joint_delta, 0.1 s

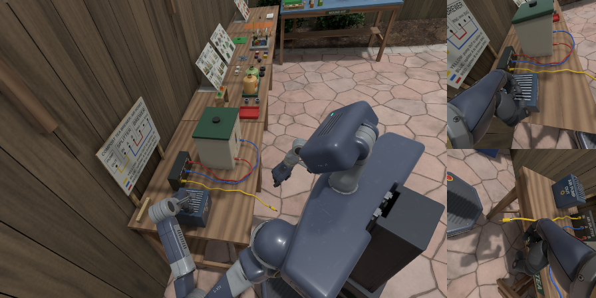R joints 91 41 -98 120 59 -84 -56, 343 -207 860, 13 -21 -97, 20 96 -18, 14, tips 18 26 106, 17 68 107, 6 43 74, -10 40 66, -21 40 59. L joints 64 66 -64 95 85 -80 0, 492 234 1023, -14 -26 -96, -88 48 0, 6, tips 18 -32 107, 18 -62 108, 6 -43 74, -4 -39 67, -29 -38 57. Torso joints 587. Base. Camera -56 417 1868, 57 -42 -71, -69 -71 -14

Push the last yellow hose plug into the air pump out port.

R527489462503547502473501t500499500i500501500m499500500l500500500 L500500500500500500500501t500500500i500500500m499500499r503500500l499499502 B500500500
